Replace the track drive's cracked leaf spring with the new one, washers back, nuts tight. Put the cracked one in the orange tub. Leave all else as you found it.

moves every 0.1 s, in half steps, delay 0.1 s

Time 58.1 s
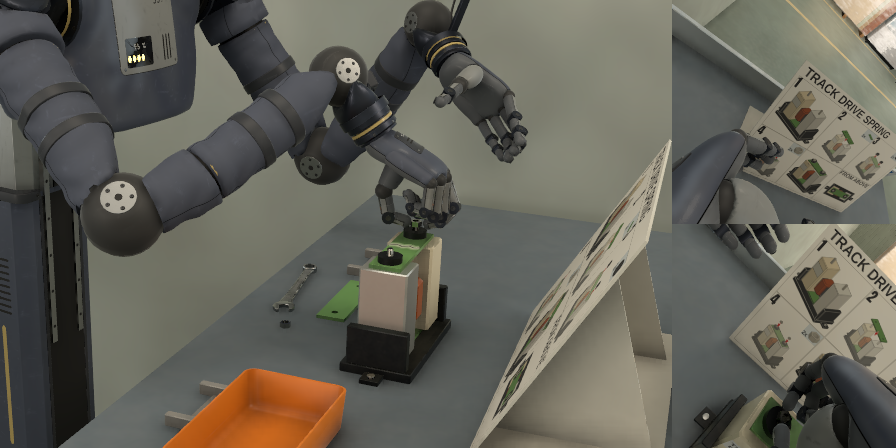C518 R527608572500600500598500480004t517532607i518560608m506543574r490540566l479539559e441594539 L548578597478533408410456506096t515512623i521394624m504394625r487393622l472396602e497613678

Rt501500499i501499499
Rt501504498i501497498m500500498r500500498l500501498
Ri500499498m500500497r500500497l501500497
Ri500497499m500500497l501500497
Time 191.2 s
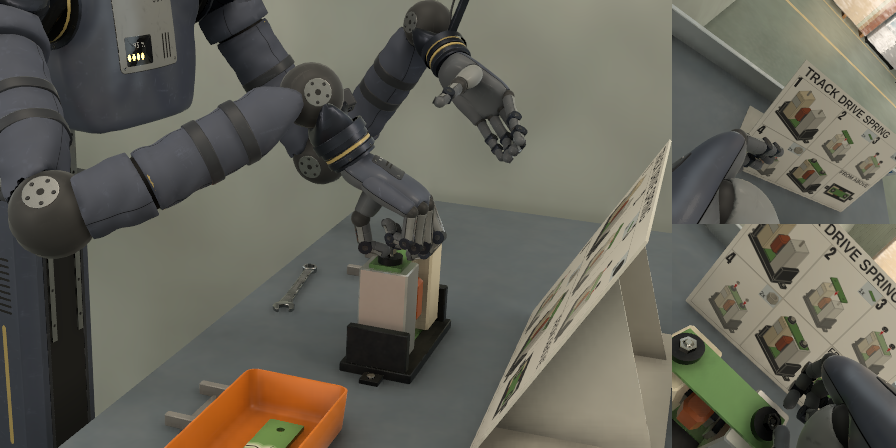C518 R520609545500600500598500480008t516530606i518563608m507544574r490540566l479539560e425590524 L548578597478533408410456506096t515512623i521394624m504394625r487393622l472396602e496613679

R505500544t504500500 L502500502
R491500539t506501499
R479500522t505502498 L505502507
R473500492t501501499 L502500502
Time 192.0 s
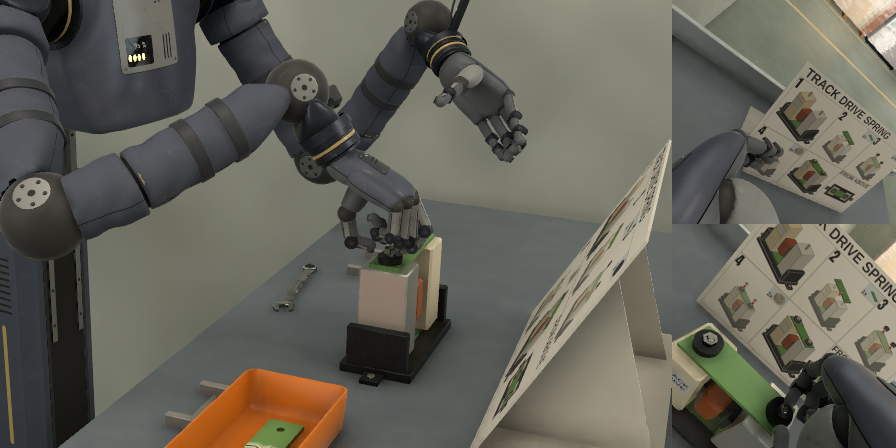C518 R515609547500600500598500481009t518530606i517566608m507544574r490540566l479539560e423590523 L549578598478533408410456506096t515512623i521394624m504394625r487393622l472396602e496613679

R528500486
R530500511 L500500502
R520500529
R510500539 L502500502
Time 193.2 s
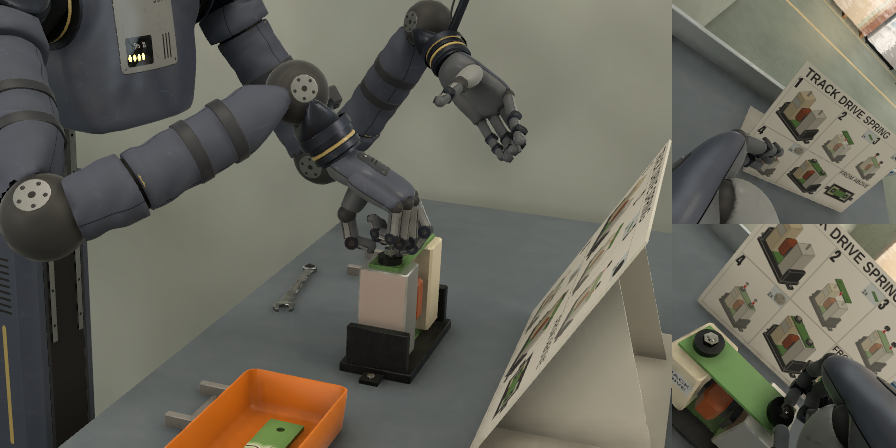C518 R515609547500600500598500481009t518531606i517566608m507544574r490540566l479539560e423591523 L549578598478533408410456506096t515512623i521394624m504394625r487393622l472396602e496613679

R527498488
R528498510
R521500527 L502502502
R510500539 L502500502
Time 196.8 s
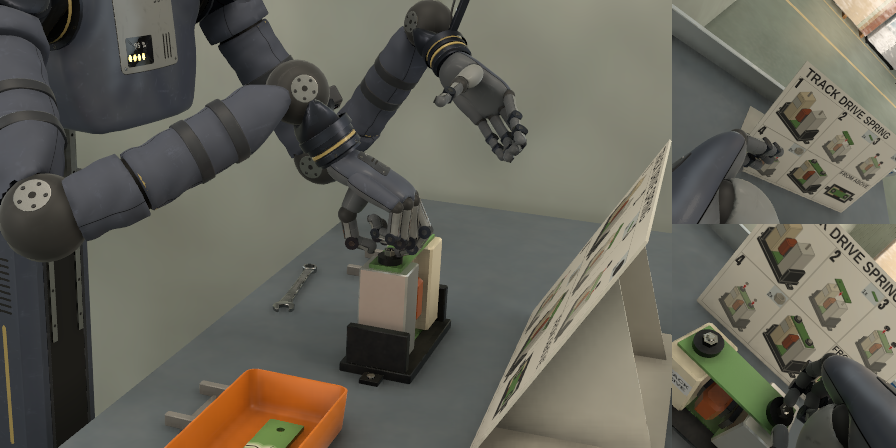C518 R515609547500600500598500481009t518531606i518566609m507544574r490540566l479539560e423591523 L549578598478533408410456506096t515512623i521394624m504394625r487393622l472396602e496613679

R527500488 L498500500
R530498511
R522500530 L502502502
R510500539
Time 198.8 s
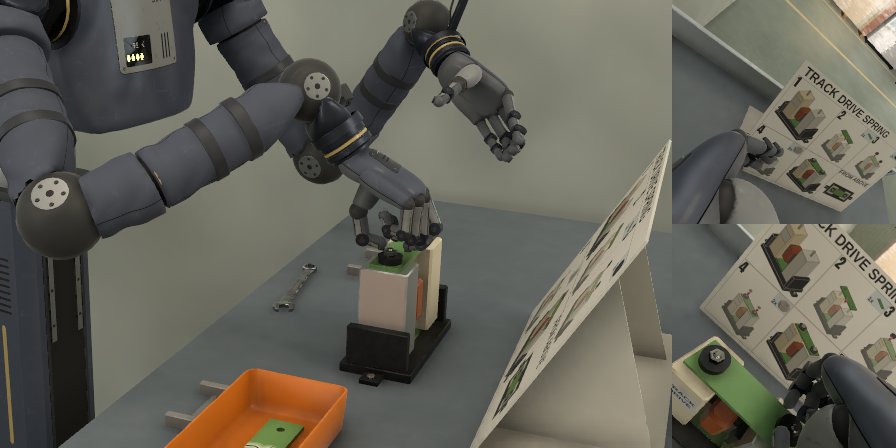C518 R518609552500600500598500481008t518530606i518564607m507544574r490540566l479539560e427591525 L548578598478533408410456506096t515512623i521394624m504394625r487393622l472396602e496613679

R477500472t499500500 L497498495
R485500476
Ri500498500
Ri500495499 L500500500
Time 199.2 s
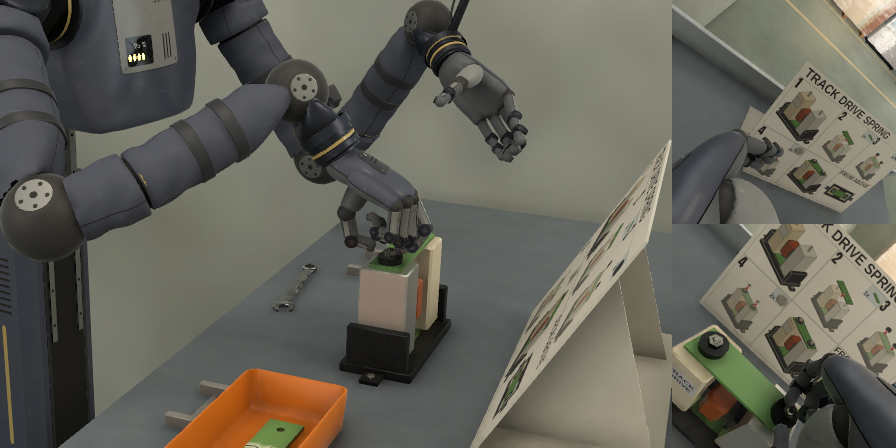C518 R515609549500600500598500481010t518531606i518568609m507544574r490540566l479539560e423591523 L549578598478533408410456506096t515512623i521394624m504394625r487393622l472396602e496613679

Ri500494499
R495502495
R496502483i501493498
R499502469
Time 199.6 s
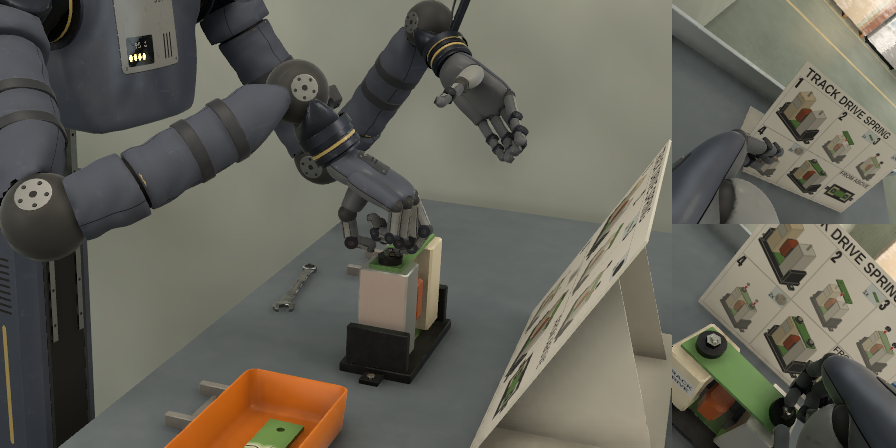C518 R515609549500600500598500481009t518531606i517567609m507544574r490540566l479539560e423591523 L549578598478533408410456506096t515512623i521394624m504394625r487393622l472396602e496613679

R512502472i501493498
R527500488i500497499
R530498513i500502500
R520500529
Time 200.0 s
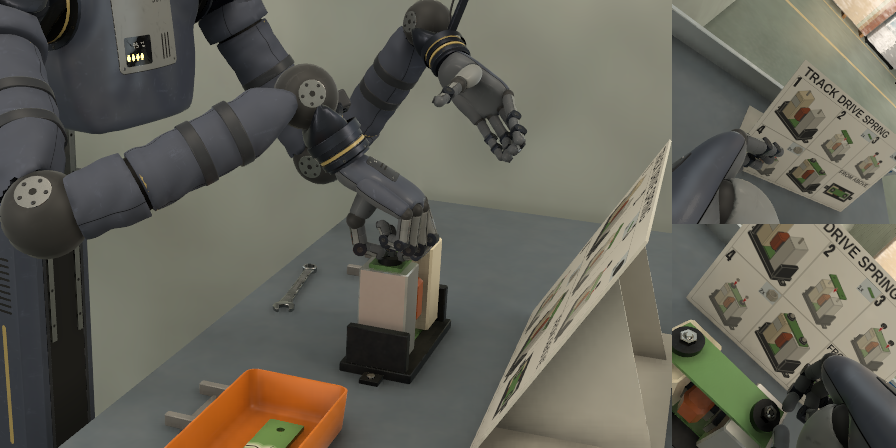C518 R519609544500600500598500480006t518531606i518560607m507544574r490540566l479539560e424590523 L548578597478533408410456506096t515512623i521394624m504394625r487393622l472396602e496613678

R510500537i500503501
R502500546 L500500502
R490500545t508499501 L503502507
R477500540t512499501
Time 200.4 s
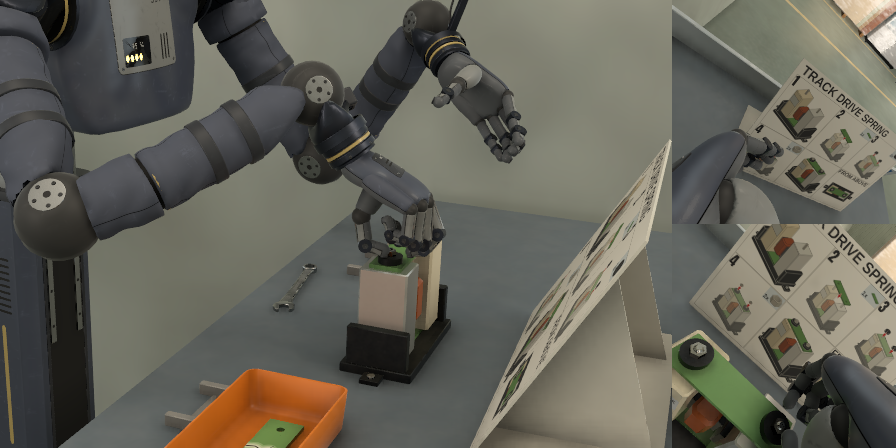C518 R519609548500600500598500480008t508531606i518563608m507544574r490540566l479539560e427590525 L548578596478533408410456506096t515512623i521394624m504394625r487393622l472396602e497613678

R475500509t509500500
R479500473t501500500
R487502456t498500500 L496498491
R497502456i499500500
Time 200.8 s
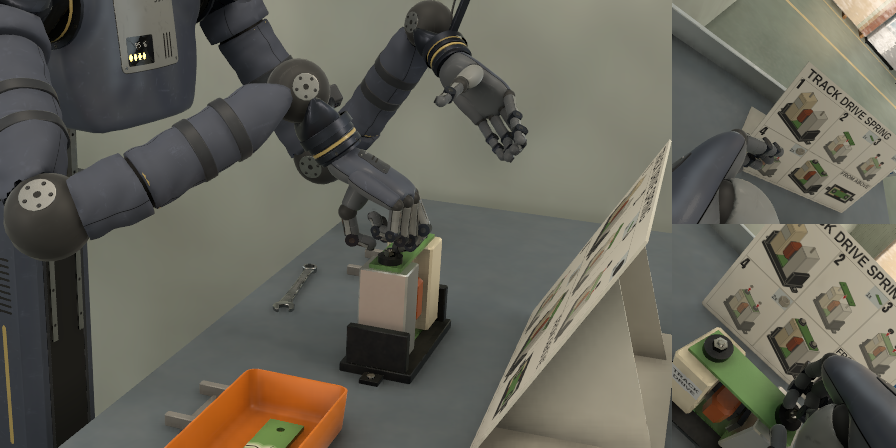C518 R516609551500600501598500482009t520530607i519565608m507544574r490540566l479539560e423591524 L549578598478533408410456506096t515512623i521394624m504394625r487393622l472396602e496613679

R509502459i499497499 L499500496
R524500483
R529498508i500499500
R524500530 L503500505
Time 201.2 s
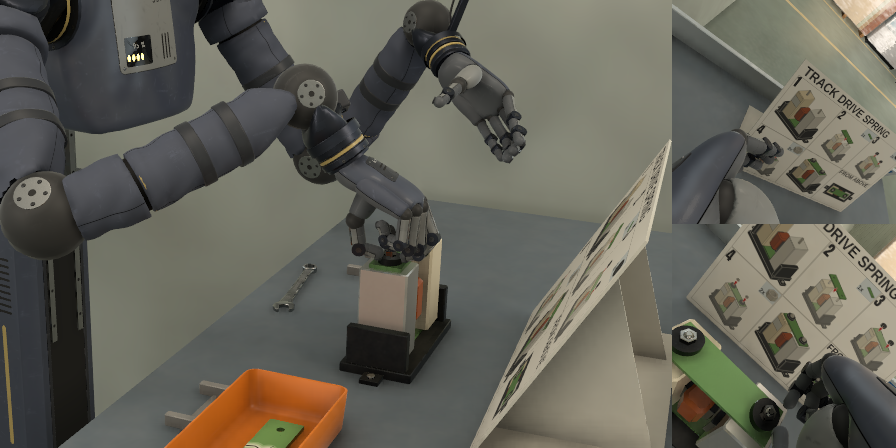C518 R518609544500600500598500480009t518530607i518564608m507544574r490540566l479539560e423590523 L548578597478533408410456506096t515512623i521394624m504394625r487393622l472396602e496613678

R512500539i500501500
R502500546t504502499i500501500e514502509
R489500543
R475500538t510501499 L502500509
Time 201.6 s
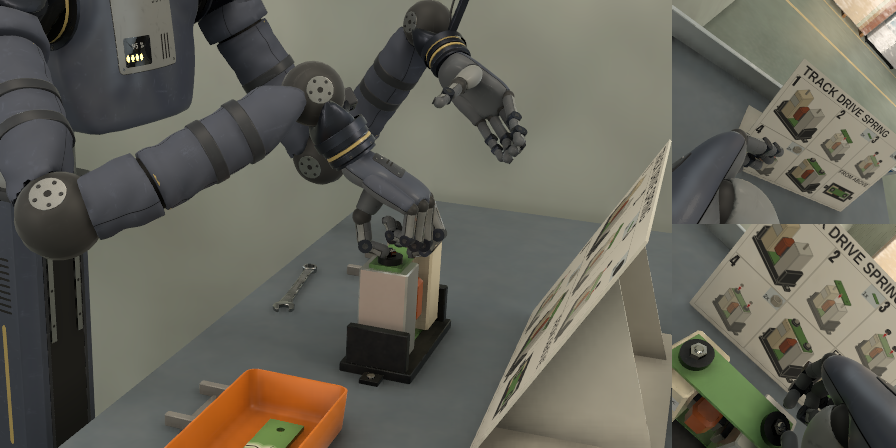C518 R519609548500600500598500480009t507530607i518564608m507544574r490540566l479539560e427590525 L548578596478533408410456506096t515512623i521394624m504394625r487393622l472396602e497613678

R475500513t510501499
R480498477t503500500
R487502456t500500501 L497500493
R495502456i500499500
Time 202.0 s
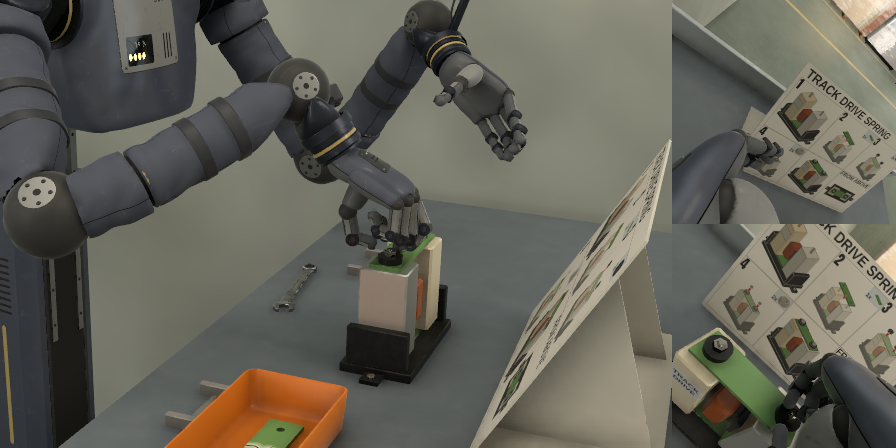C518 R516609551500600500598500482009t519531606i518565608m507544574r490540566l479539560e423591524 L549578598478533408410456506096t515512623i521394624m504394625r487393622l472396602e496613679

R511502451t498500500 L499500496
R522502456 L498500489
R523502499
R521500527 L500500502
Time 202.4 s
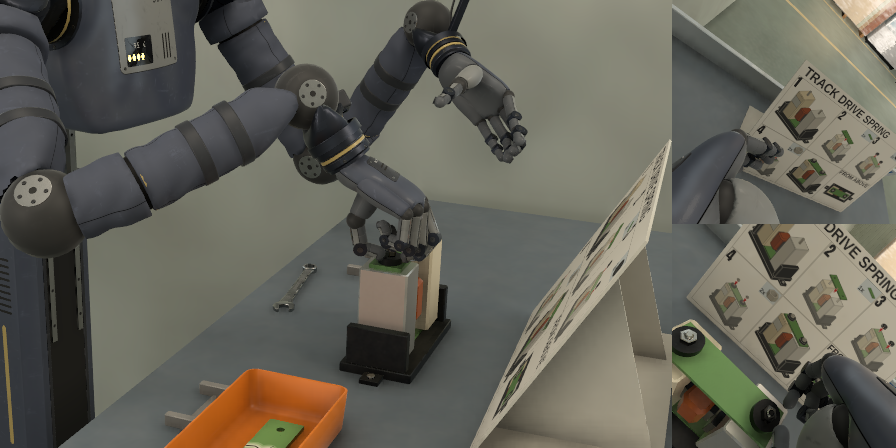C518 R518609544500600500598500481008t517531606i518563608m507544574r490540566l479539560e423589523 L548578596478533408410456506096t515512623i521394624m504394625r487393622l472396602e496613678

R515498544 L502500511
R505498544
R494500525 L503500505
R486500507t512501499
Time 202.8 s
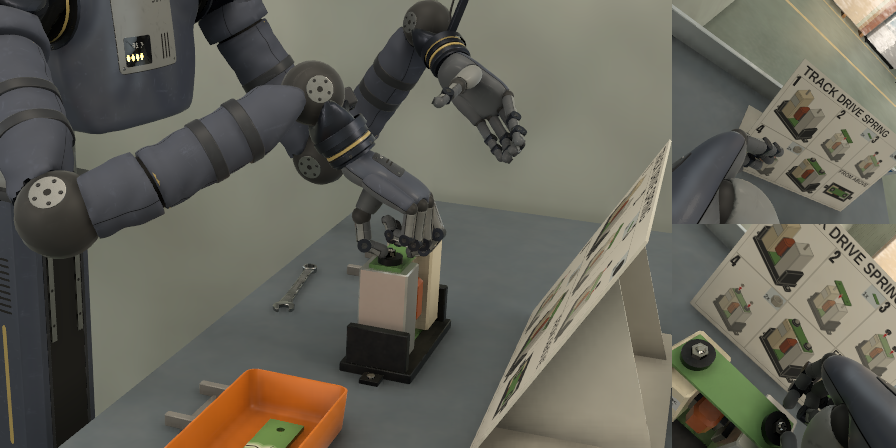C518 R519609548500600500598500480009t508530607i518563608m507544574r490540566l479539560e427590525 L548578596478533408410456506096t515512623i521394624m504394625r487393622l472396602e496613678

R490500500t510501499
Rt504501499
R495500493t499500500 L497500493
R497500493
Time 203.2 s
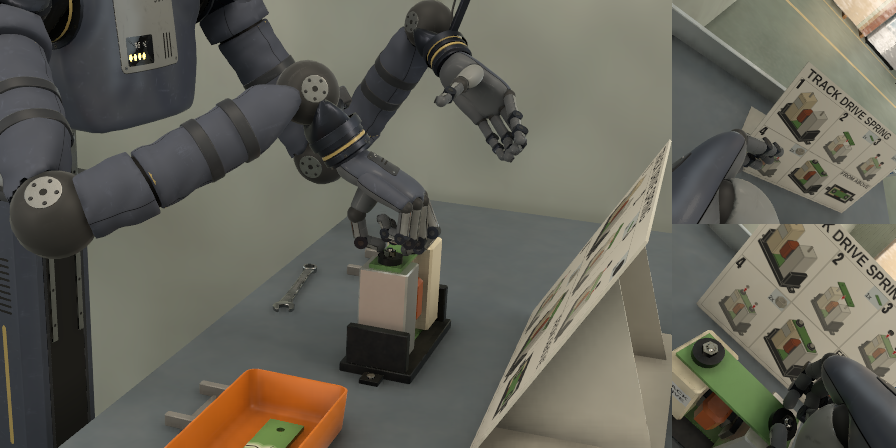C518 R518609549500600500598500481008t520531606i518563608m507544574r490540566l479539560e425591524 L549578598478533408410456506096t515512623i521394624m504394625r487393622l472396602e496613679

Rt498500500
R500500502
R498488500t499500500
R499466496
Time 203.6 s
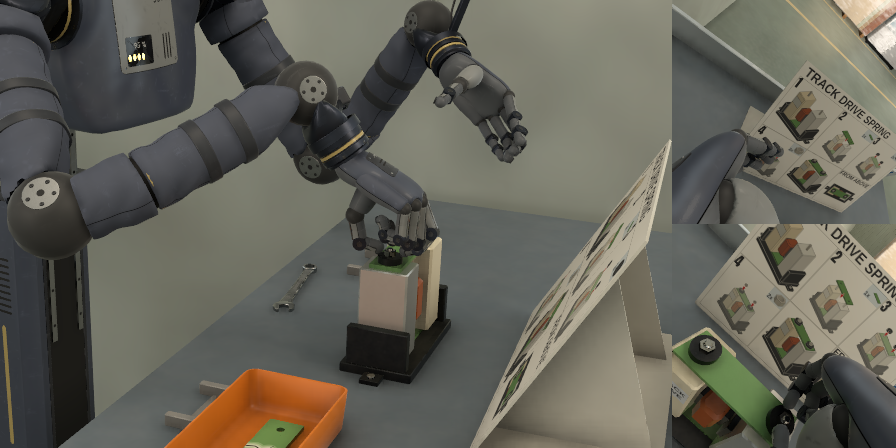C518 R518609549500600500598500481008t518531606i518563608m507544574r490540566l479539560e425590524 L549578598478533408410456506096t515512623i521394624m504394625r487393622l472396602e496613679

R495452485500504500500
R489450467500508500500
R486458454500510500500
R484470453500510500500
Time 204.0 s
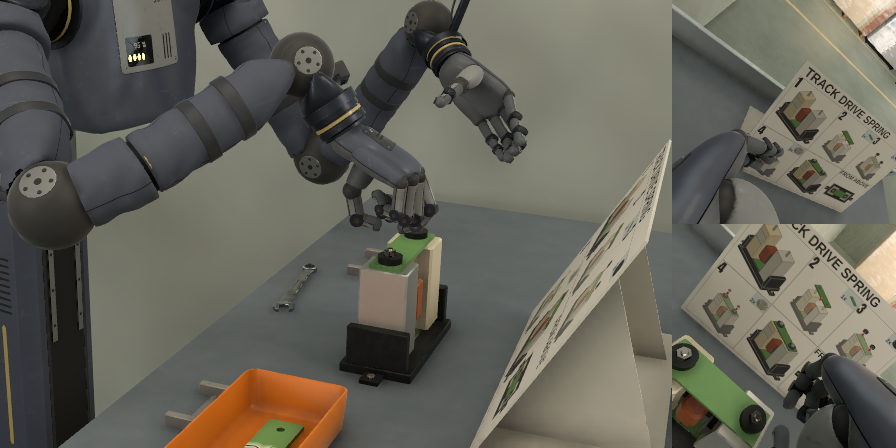C518 R516599543500600500597500476008t518531606i518563608m507544574r490540566l479539560e425587522 L549578597478533408410456506096t515512623i521394624m504394625r487393622l472396602e496613679

R487482464500508500500
R496492483
hold
hold
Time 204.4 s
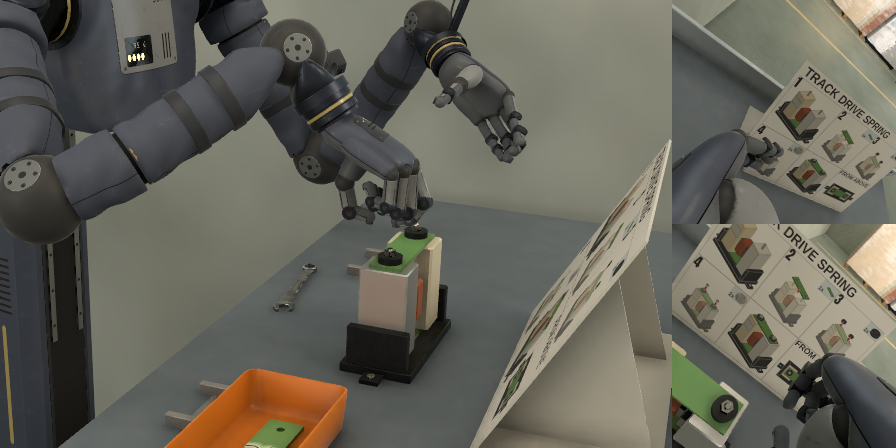C518 R514596537500600500596500472008t518531606i518563608m507544574r490540566l479539560e423584519 L548578597478533408410456506096t515512623i521394624m504394625r487393622l472396602e496613679

hold
R484504525499500494500t499495501i499505500
R470510553497500485500
R461516575496500481500t500496500
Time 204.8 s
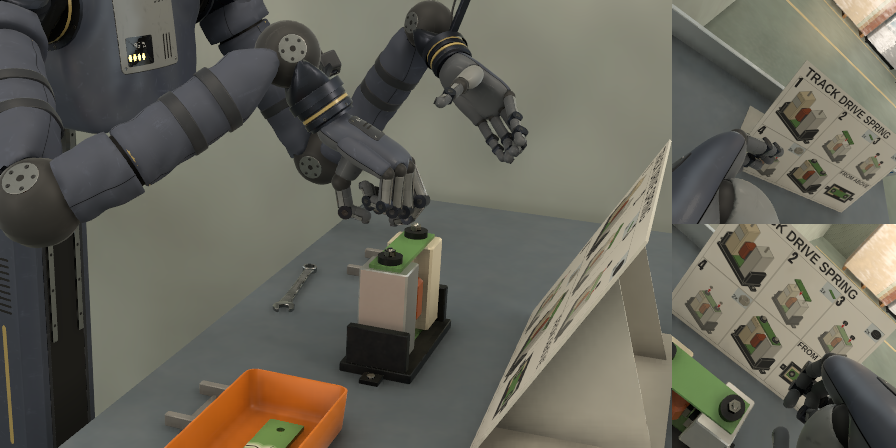C518 R512597541503600500596497472012t517528607i517566608m507544574r490540566l479539560e422585519 L549578597478533408410456506096t515512623i521394624m504394625r487393622l472396602e496613679

R459522585498498479500e462536512
R458530587500498482500
R461534585501498486500
R462540586502498490500
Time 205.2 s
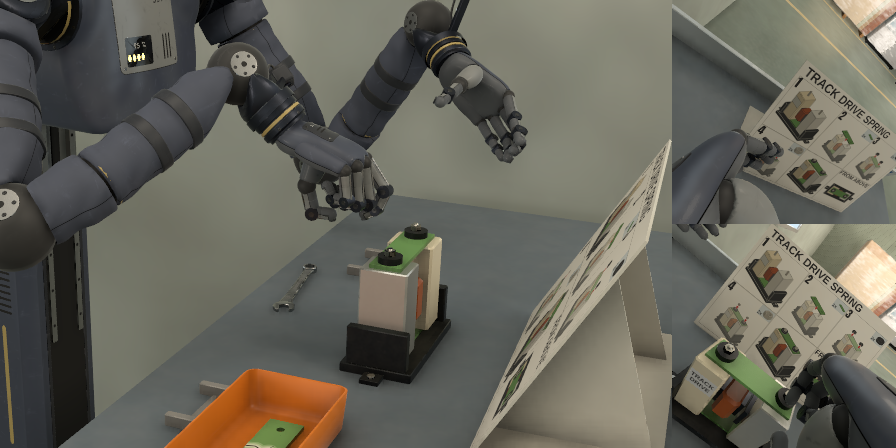C518 R504602559518598498595482473015t517526606i517568608m507544574r490540566l479539560e414593522 L548578597478533408410456506096t515512623i521394624m504394625r487393622l472396602e496613678

R465544582503498495500
R470548581506496499500
R470552579507496504500
R472554578510496508500
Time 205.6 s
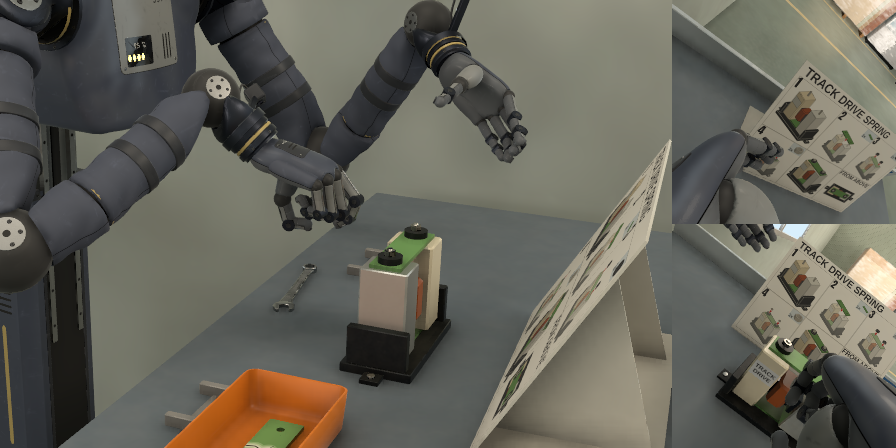C518 R497612577521598502595480475015t517526606i517568608m507544574r490540566l479539560e411603530 L548578597478533408410456506096t515512623i521394624m504394625r487393622l472396602e496613678

R475556576511498513500
R478556573513498517500e504528538
R479552569515496518500
R483542558513496515500
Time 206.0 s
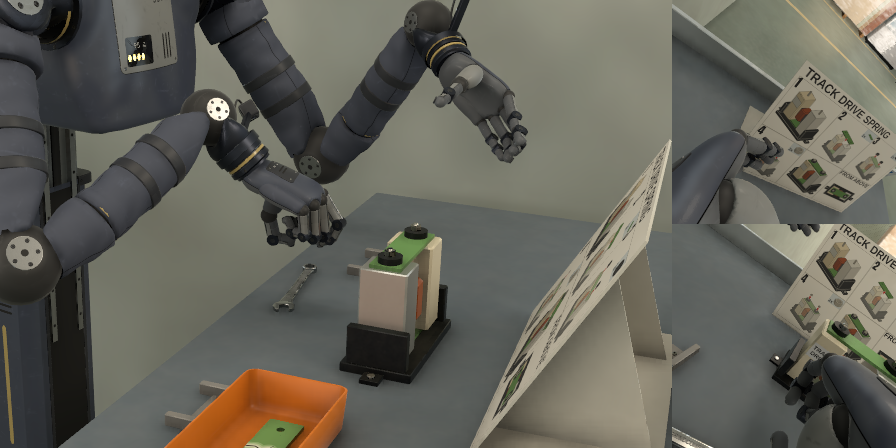C518 R491624593511599511597492475015t517526606i517568608m507544574r490540566l479539560e411610539 L548578597478533408410456506096t515512623i521394624m504394625r487393622l472396602e496613679

R487532542510498512500
R493518523
hold
hold
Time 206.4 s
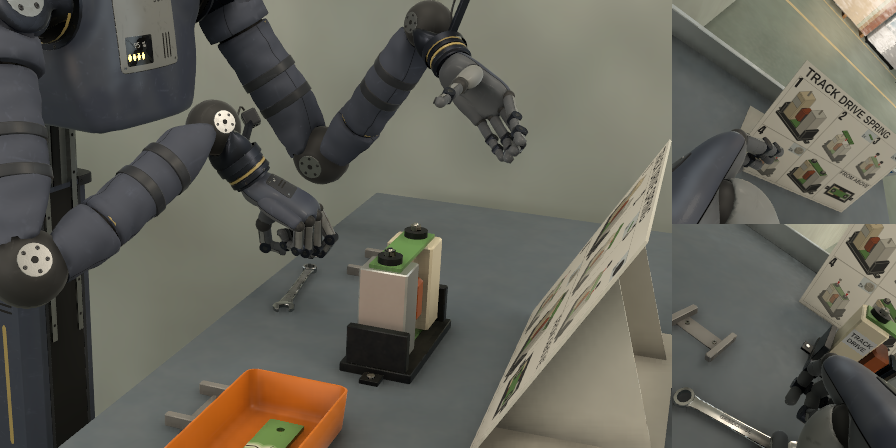C518 R489630601504599516597500476015t517526606i517568608m507544574r490540566l479539560e411614545 L548578597478533408410456506096t515512623i521394624m504394625r487393622l472396602e496613679

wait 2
R501518513
R502540527
R501552531
R502552527
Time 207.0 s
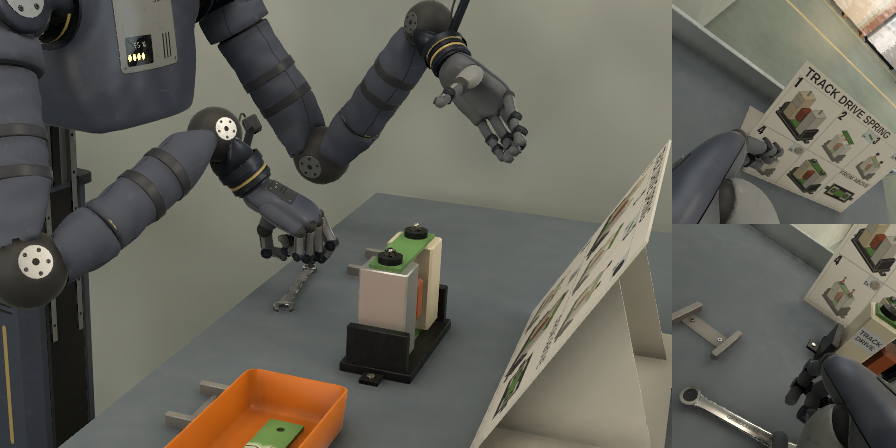C518 R489634604504599516597500476015t517526606i517568608m507544574r490540566l479539560e410615547 L548578597478533408410456506096t515512623i521394624m504394625r487393622l472396602e496613679

R500548518
R498538508
R500522502
R500508500
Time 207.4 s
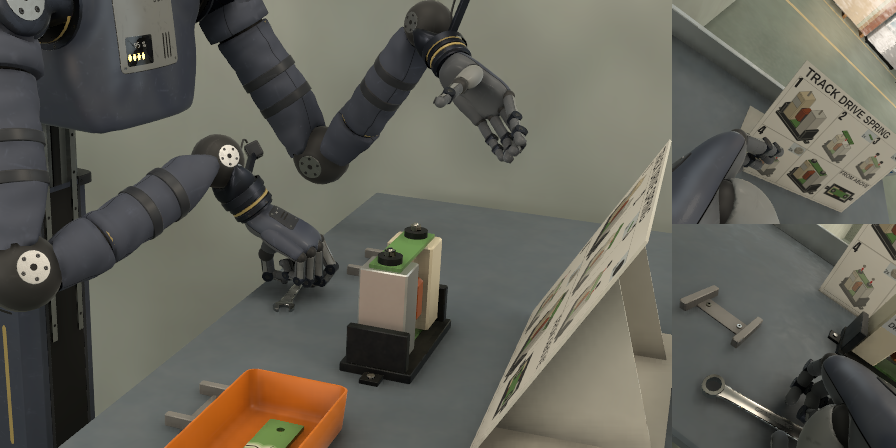C518 R489644608504599516597500476015t517526606i517568608m507544574r490540566l479539560e407617550 L549578597478533408410456506096t515512623i521394624m504394625r487393622l472396602e496613679

hold
hold
Rt500504500i500496500
Rt500505500i500495500
Ri501495500
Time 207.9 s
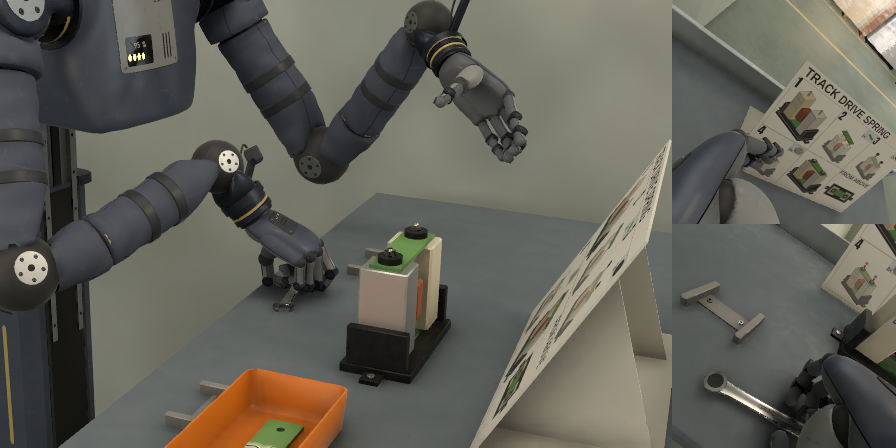C518 R489645608504599517597500476014t517526606i517567608m507544574r490540566l479539560e407618550 L549578597478533408410456506096t515512623i521394624m504394625r487393622l472396602e496613679

Ri501495500
Rt500501500i501495500
Rt500502500i500495500
Rt500503500i500495500
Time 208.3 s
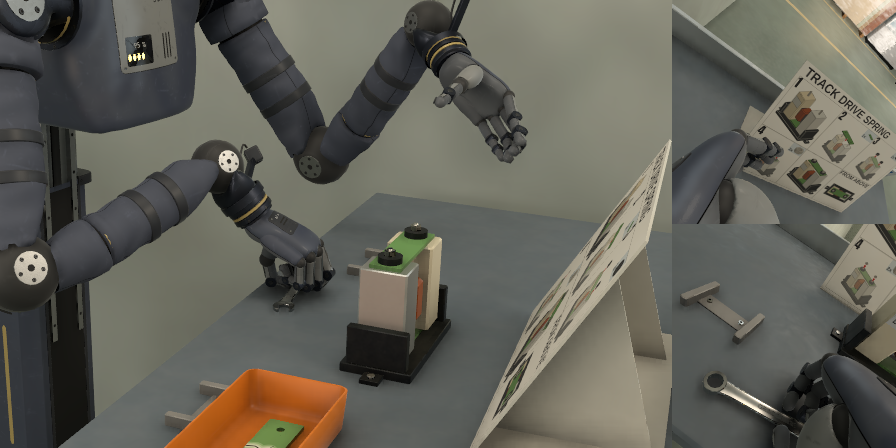C518 R489645608504599517597500476006t517531607i518561608m507544574r490540566l479539560e407618550 L549578597478533408410456506096t515512623i521394624m504394625r487393622l472396602e496613679

Rt500504500i500495500
Rt500499500
Rt501501498i501498498m500500499
Rt501503498i501496497m500500497r500500497l500500497
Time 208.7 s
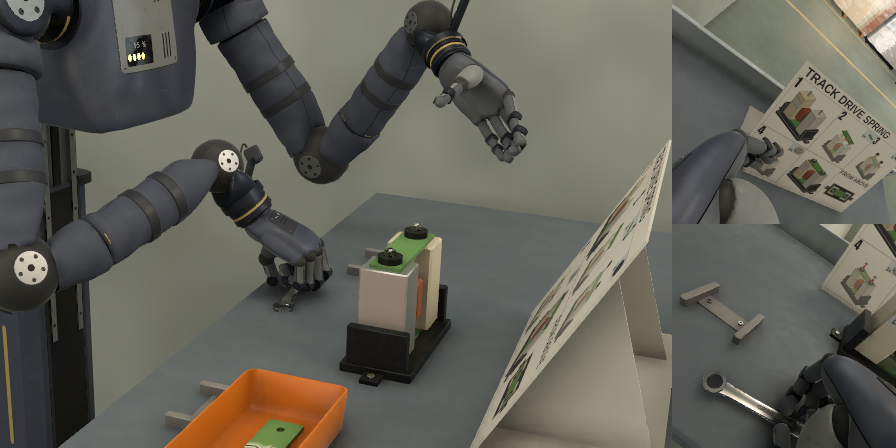C518 R489645608504599517597500476003t517532607i518556609m507544574r490540566l479539560e407618550 L548578597478533408410456506096t515512623i521394624m504394625r487393622l472396602e496613679

Ri501497498l501500497
Rt500504498i501496498m500500497r500500497
Rm500500497r500500497l501501498
Rm500500497l500500498
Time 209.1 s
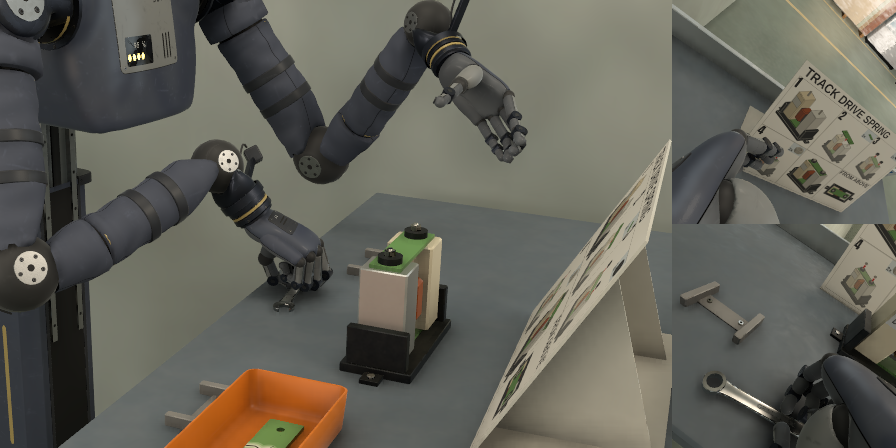C518 R489645608504599517597500476002t518533606i519557608m507544571r490540562l479539557e407618550 L548578597478533408410456506096t515512623i521394624m504394625r487393622l472396602e496613679

Rm500500497r500500497l500500498
Rm500500497l500500498 Lr500502500
Li501500500m501500500r500520501l501508504
Rm500500497r500501499l500501499 Li502500500r501551487l503537506
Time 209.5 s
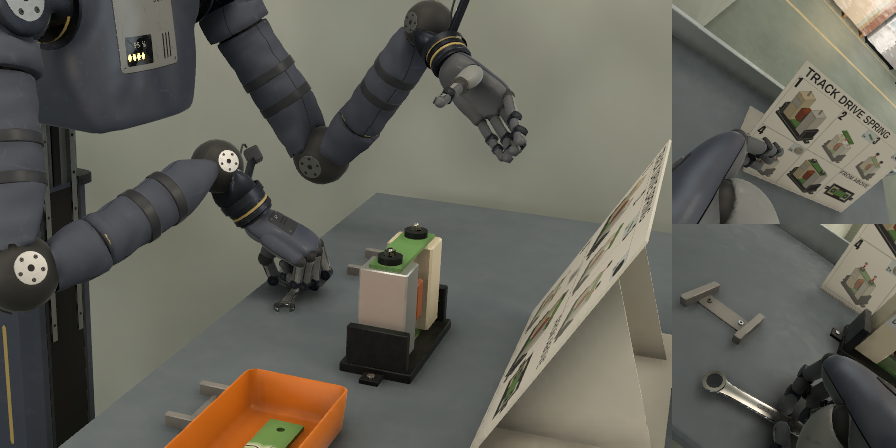C518 R489645608504599517597500476002t518533606i519557608m507544567r490540559l479540554e407618550 L548578597478533408410456506096t515512623i521394624m504394625r487395622l472396602e496613679

Li502500500m502500500r502561457l507560486
Lr502539448l506551460
Rr499501499l500501499 Lr502513465l506523456
Lr501501486l501503473
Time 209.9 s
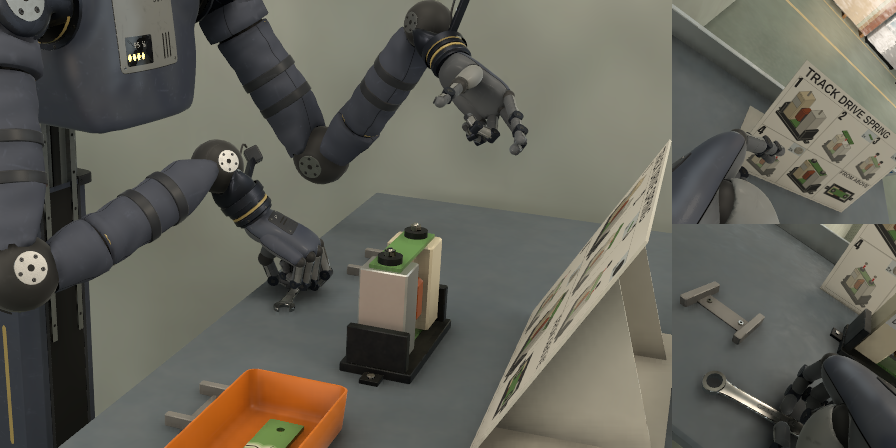C518 R489645608504599517597500476002t518533606i519557608m507544564r490541558l479541553e407618550 L548578597478533408410456506096t515512623i523395624m506394625r490460574l480461578e496613679

Lr500500495l500500490
R500498500 Ll500499497
R500480498e508494492 Ll500500498
R501460496500496498500e513490487 Ll500500499
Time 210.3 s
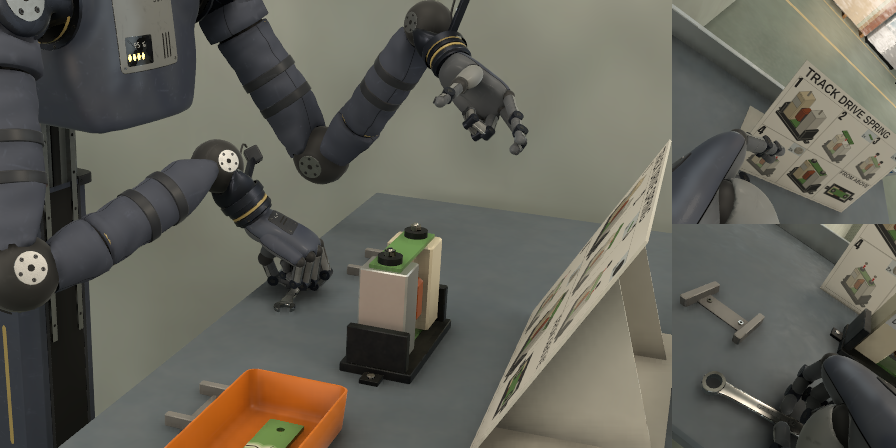C518 R489644608504599517597500476002t518533606i519557608m507544564r490541558l478541552e407618550 L548578597478533408410456506096t515512623i523394624m506394625r490460567l479461560e496613679

R498454489497486493500e508486473
R496458483494476489500e499478457
R495462476491470486500
R495466474491468486500
